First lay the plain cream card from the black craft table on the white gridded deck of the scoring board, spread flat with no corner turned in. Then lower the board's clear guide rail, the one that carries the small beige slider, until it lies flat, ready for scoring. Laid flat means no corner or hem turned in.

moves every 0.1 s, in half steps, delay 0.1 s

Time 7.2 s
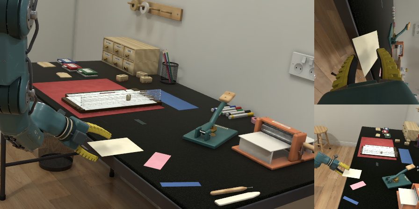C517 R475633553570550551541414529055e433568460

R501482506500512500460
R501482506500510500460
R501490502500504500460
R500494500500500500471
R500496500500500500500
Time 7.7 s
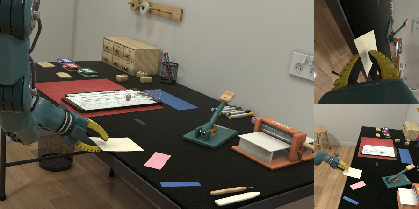C517 R475630554573550546542413526009e434568462

R500498500
R500494500
R501478502
R503460501
R508438509501500497500
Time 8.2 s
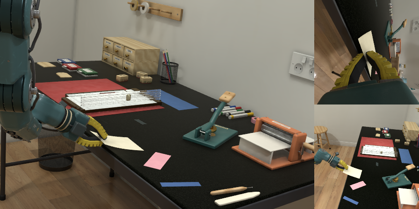C517 R475626554573550546542413526000e434567461

R519422520502498495500
R536416539504496494500
R551420552507496491500
R559428562508496488500
R560440559508496488500
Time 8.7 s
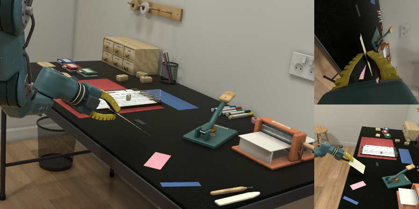C517 R484606563574544550537410524000e432565462

R548456547507496491500
R531470532504496494500
R513486516
R505496507501500497500
hold
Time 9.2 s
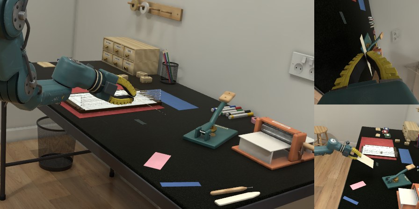C517 R493597573575538554531408522000e432565471

hold
hold
hold
B500505500
B500514500
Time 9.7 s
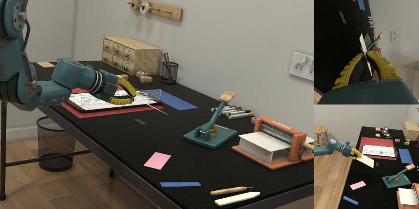C517 R493597573576537554530407522000e432566471

B500525500
B500535500
B500545500
B500553499
B500559499
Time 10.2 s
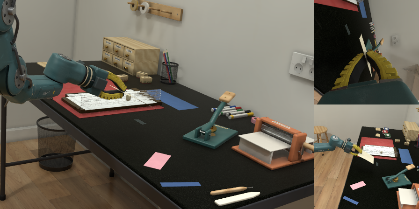C517 R483597587575537554530407522000e423566483

B500563500
B500566500
B500568500
B500568499
B500565499
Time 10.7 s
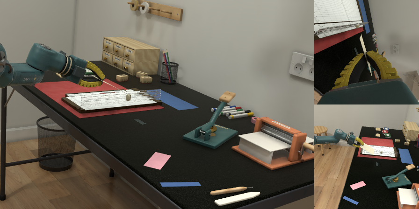C517 R463597615576537554530407522000e403566511

B500561500
B500555500
B500548500
B500540500
B500530500
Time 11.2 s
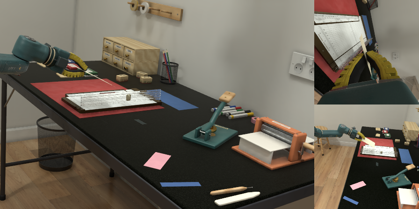C517 R445597639576537554530407522000e385566536

B500520500
R501500497 B500509500
hold
hold
hold
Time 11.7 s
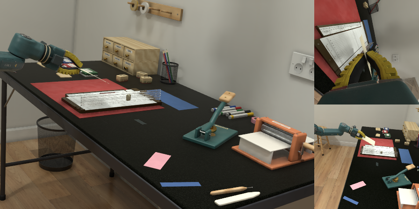C517 R441597645576537553530407522000e379566544

hold
hold
hold
hold
R515504509499500503500
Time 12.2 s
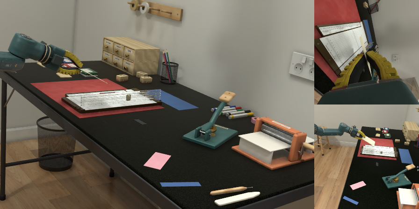C517 R441597645576537554530407522000e379566544

R531512522496498506500
R547526534493496509500
R551544537492496512500
R538558527492496512500
R519568514491496510500
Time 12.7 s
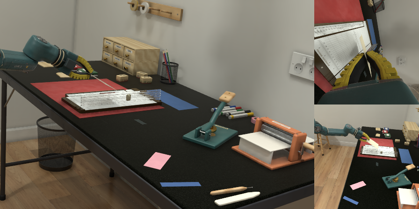C517 R451604652572545553536411526000e381566553

R504566500
R497554499497498503500
R494544496
R494538496
R493536494
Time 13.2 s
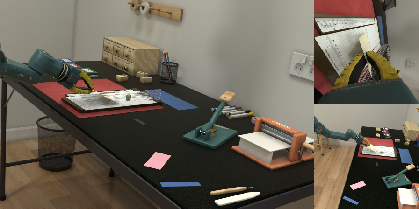C517 R452619653569550553539413530000e383568558

R494532496500500500514
R502514499497500503500
R505496502493500509500
R504488505487500516500
R503492501483500522511
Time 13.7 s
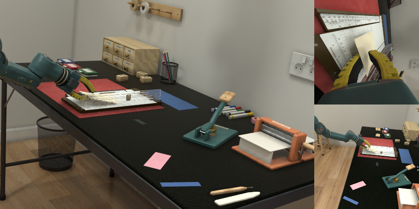C517 R452623652566555551543416533015e384568560

R503494503481500526500
R501498502478502529513
R499500503476500530500
R498502501476500530513
R497504497477500527500
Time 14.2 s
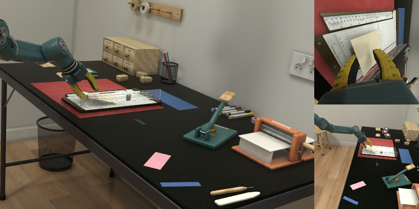C517 R452622653550577539561437547043e387560567

R494502496481500526510
R490504491485500522500
R488504492487500516500
hold
R497500499
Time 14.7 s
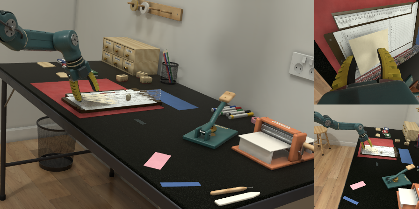C517 R450623651534590526571457555059e390555575

hold
R500500500
hold
hold
R502488499500510504500
R504474498501524508496
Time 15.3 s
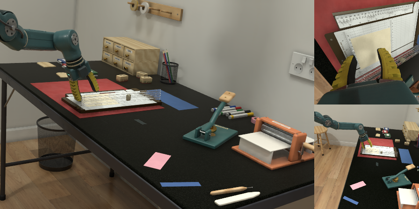C517 R450623651534591526572458555059e390555575

R507462497505540511500
R511462491504552515491
R518464490505558517500
R524466490506560519489
R525474487504562520500e525474528
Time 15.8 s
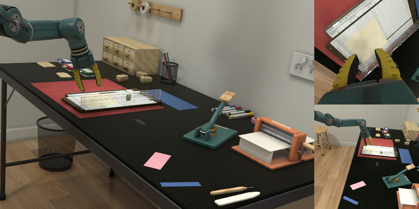C517 R453614650531594516593467517046e393551579

R529478486504562520488e527474528
R529484486503560518500e529478527
R528488484503560518490e530482524
R528490488506562519500e532480523
R528494490506562519494e533478521
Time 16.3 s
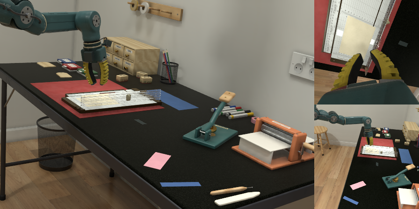C517 R460609646520598506591484461024e400546585

R528502490505560517500
R527506491505558517500
R521510493504548514500
R515510496502534510500
R507508497502516506500
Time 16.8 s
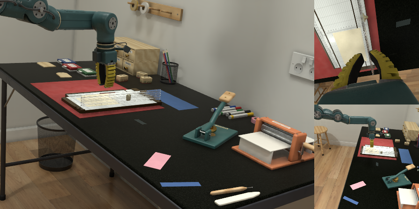C517 R467610643507600503562498421019e409541590

hold
R498502501500500500500
hold
R500500500
hold
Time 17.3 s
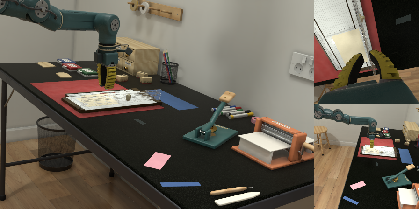C517 R468611643506600504558500419019e410540591

hold
hold
R502500499
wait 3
R500512500
R500526500
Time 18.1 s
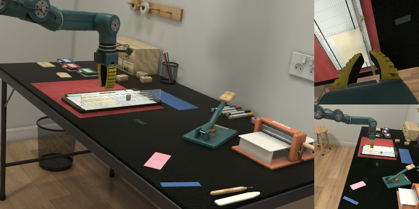C517 R468611643506600504558500419019e410540591

R499534498
R499534503
R494528507497500497500
R490518513492500492500
R490514517487498490500
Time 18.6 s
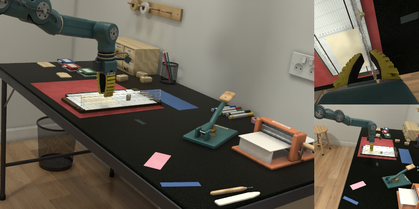C517 R467619644507600502558498419019e411542593

R490514517486496488513
R493514514486494488500
R493520505486492488517
R500520504490494491500
R500520504494496496500
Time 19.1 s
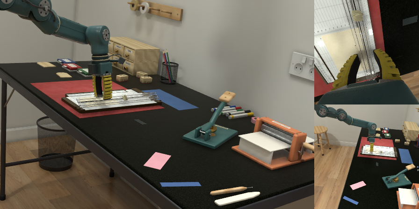C517 R465623647517598490561482423041e409541600

R498516505
R494510507499500498500
R493506509
R494502511
R493500509
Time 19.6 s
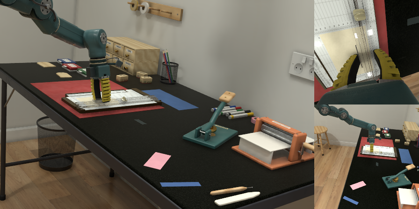C517 R464627649519598488561479424041e409539604

R493500509
R494500507
hold
hold
hold
R498480501e493514488
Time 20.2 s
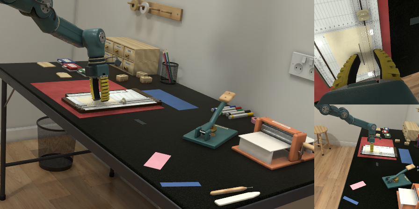C517 R463626651519598488561479424041e409539606

R494458501501500502515e487524475
R481436495503502503500
R468424486507504506538
R452418475510506509500
R446420471511506511526
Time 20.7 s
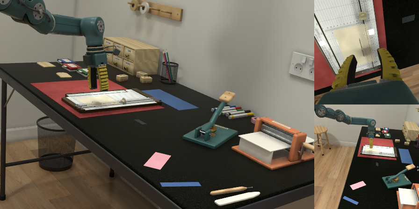C517 R459614650517598491561483422066e404544597

R454436474508506509500
R468456481506506508500
R483478492
hold
R498498501
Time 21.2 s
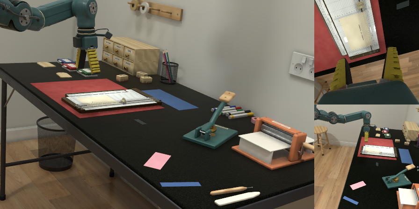C517 R449599644510599499558493419092e398547586

hold
B500499500
B500491500
B500478500
B500463500
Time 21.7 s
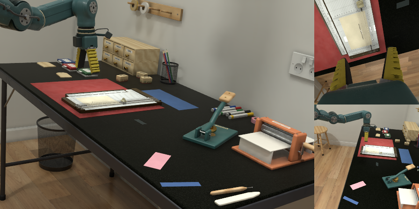C517 R449599644510600498558493419092e399547585

B500452499
B500444499
B500440499
B500442500
B500449500
